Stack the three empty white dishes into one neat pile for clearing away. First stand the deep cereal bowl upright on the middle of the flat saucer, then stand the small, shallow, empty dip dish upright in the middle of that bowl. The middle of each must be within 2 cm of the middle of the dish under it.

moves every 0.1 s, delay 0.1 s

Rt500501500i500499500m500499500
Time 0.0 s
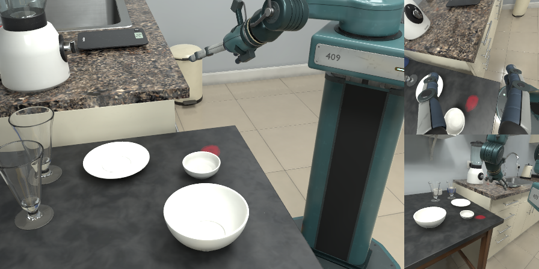C530 R511584482448560561583518553106t500437622i510562623m490562623e549496467

R502501493498500500500t500509500i500491500m500491500
R504504483496499500500t500512500i500488500m500488500e504502497
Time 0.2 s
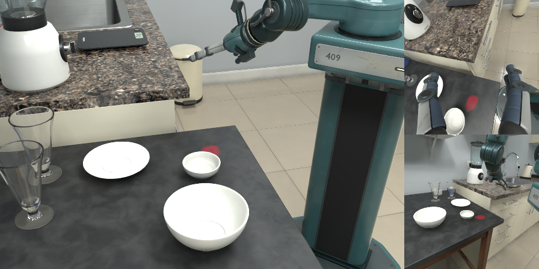C530 R511584482448560561583518553106t500437622i510562623m490562623e549496467

R507506471492499500500t500511499i500489499m500489499e506503496
R509508463486498500500t500508499i500490499m500490499
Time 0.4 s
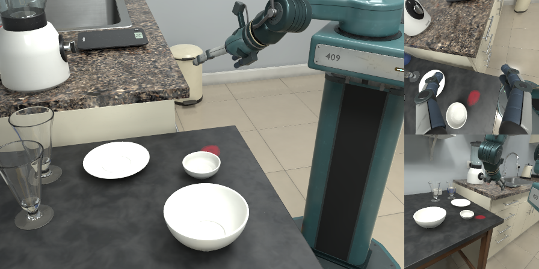C530 R511585479448562559582519553096t500444623i510554624m490554624e549497466

R510509459482497500500t500507500i500489500m500489500
R510509457482497500500t500506500i500488500m500488500
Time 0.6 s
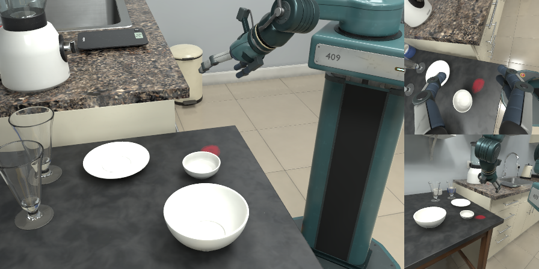C530 R514587468446569549581526552082t500451622i510547623m490547623e551497465

R509509457482497500500t500506500i500488500m500488500
R509509457481497500500t500507500i500488500m500488500
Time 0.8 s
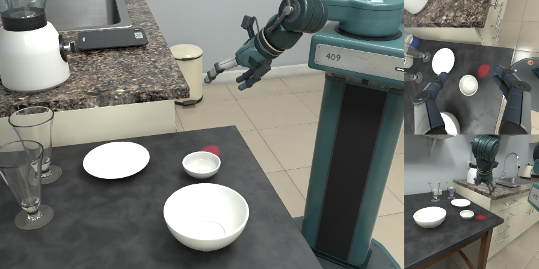C530 R516590458445575538580534549071t500454622i510540623m490540623e553497464

R509509458481497500500t500507500i500488500m500488500
R510510458481497500500t500508500i500489500m500489500
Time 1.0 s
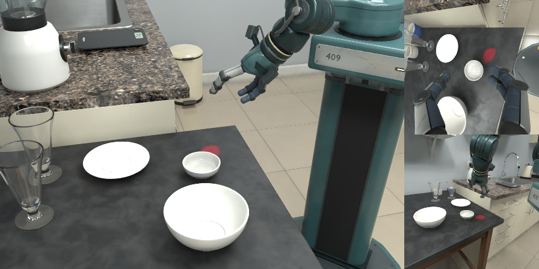C530 R518592448444579526579541546061t500458622i510533623m490533623e555497462

R510510458481497500500t500509500i500495500m500495500
R509509458482497500500t500509500i500495500m500495500
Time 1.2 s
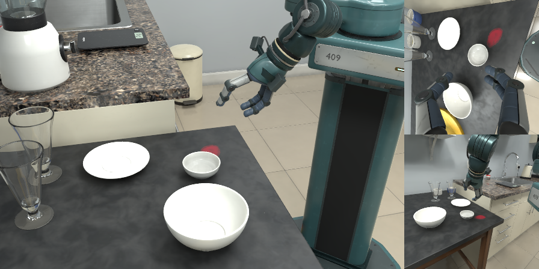C530 R520594438444582513578547541050t500463622i510527623m490527623e556498461

R509510459482497500500t500511500
R509511459481497499500t500503499i500496499m500496499
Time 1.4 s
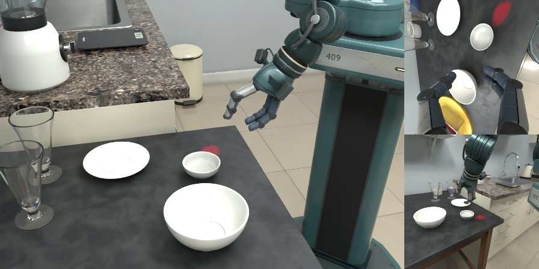C530 R522596428444583501577552536043t500468622i510525623m490525623e557500458

R508512459481497499500t500510498i500490498m500490498
R507514459481497500500t500502500i500499500m500499500
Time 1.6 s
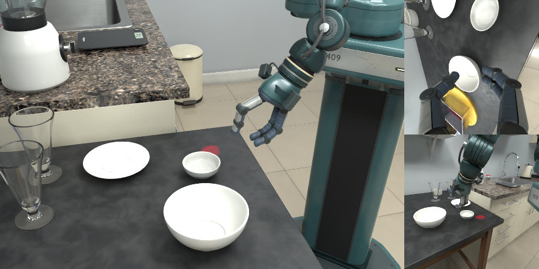C530 R524599419444582488577557530037t500472622i510523623m490523623e558503457

R506517462482497501500t500510498i500494499m500494499
R504519467484497500500t500500501i500504501m500504501
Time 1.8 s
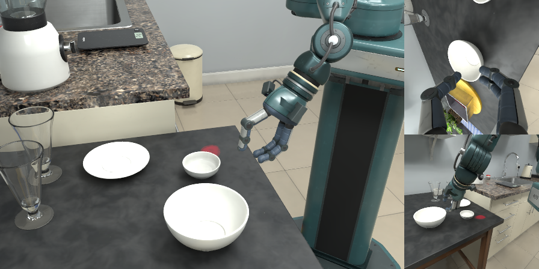C530 R525603409445579475576560523030t500476621i510519622m490519622e559507455

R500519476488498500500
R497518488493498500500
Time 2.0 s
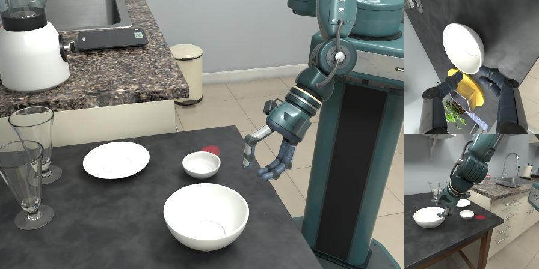C530 R526607402445576466576563518027t500478621i510520623m490520623e560514453

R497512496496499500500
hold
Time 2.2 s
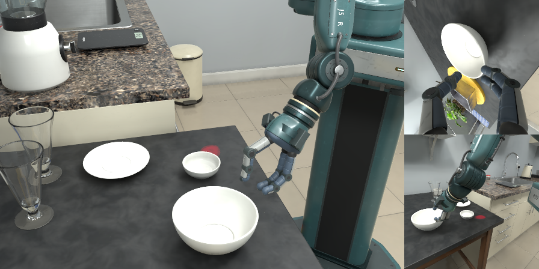C530 R525611400445575462576563516032t500476622i510522623m490522623e560519452

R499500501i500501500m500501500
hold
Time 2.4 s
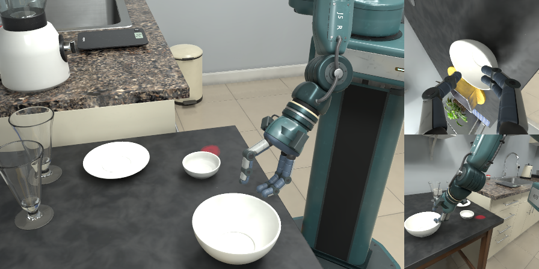C530 R525611400445574462576563515032t500476622i510522623m490522623e560520452

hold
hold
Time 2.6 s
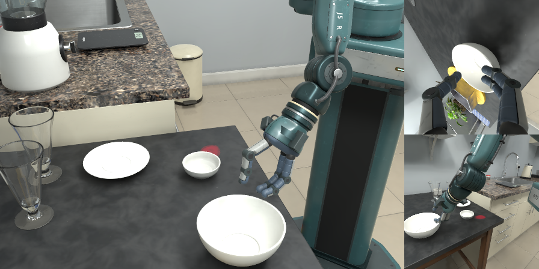C530 R525611400445574461576563515033t500476622i510523623m490523623e560520452

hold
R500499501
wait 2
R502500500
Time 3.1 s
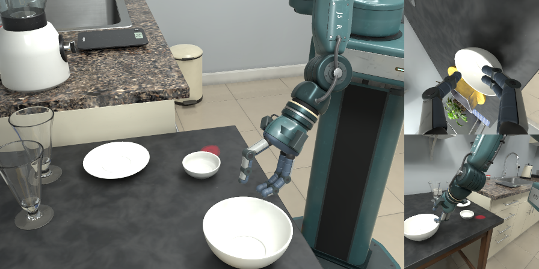C530 R525611400445574462576563515033t500476622i510523623m490523623e560520452

R510500497500497500500
R519501493500494500500
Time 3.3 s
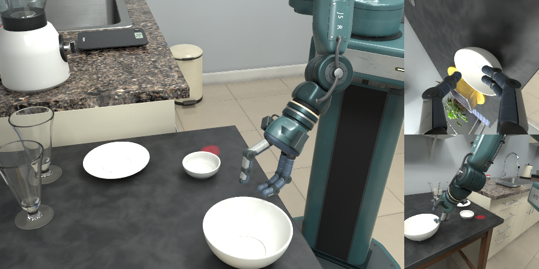C530 R526611400446574461576563516033t500476622i510523623m490523623e560520452

R528501489500492500500
R532501487500491500500
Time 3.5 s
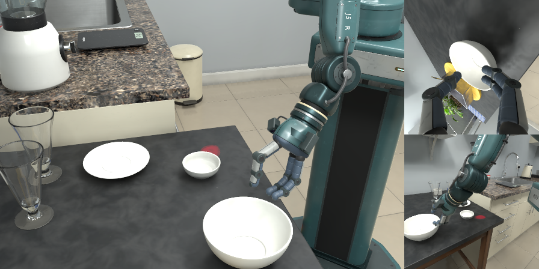C530 R531612398448574458575564520033t500476622i510523623m490523623e562520452

R526501489500493500500
R516501493500496500500
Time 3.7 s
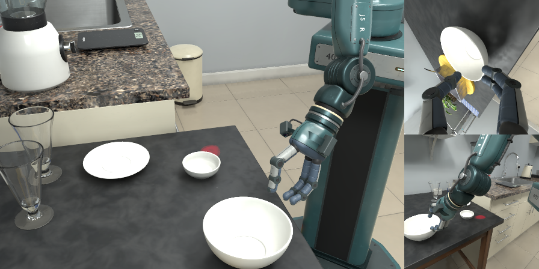C530 R536612395450574456573564524033t500476622i510523623m490523623e565520450

R508500497500498500500
hold
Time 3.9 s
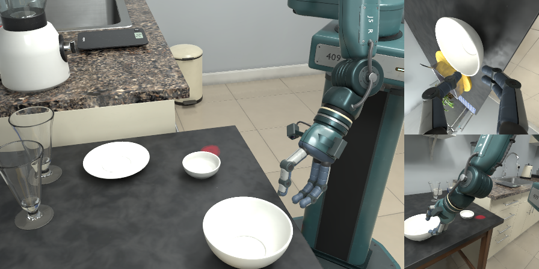C530 R540612393451574454572564526033t500476622i510523623m490523623e567521449

hold
R500500501
R499501501t500504500i500496500m500496500
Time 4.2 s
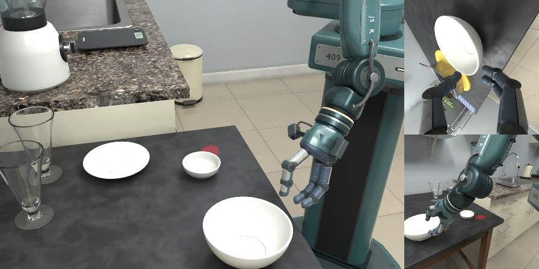C530 R541612393452574454572564527033t500476622i510523623m490523623e567521449

R497508500t500504499i500497499m500497499
R495515499t500511497i500492498m500492498
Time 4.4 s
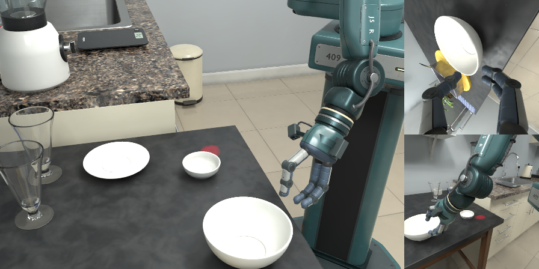C530 R541612393452574454572564527032t500477622i510523623m490523623e567521449

R494519498t500502500i500498500m500498500
R494520498t500509497i500493498m500493498
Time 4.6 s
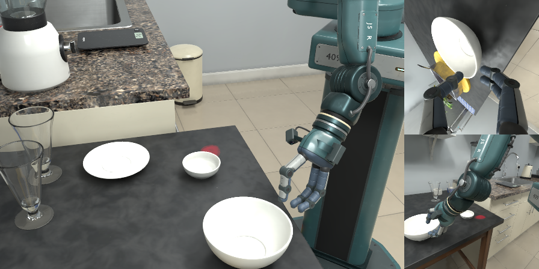C530 R540615393452574454572564527027t500479622i510520623m490520623e566524448

R494518498t500498501i500501501m500501501
R495515499t500504499i500497500m500497500
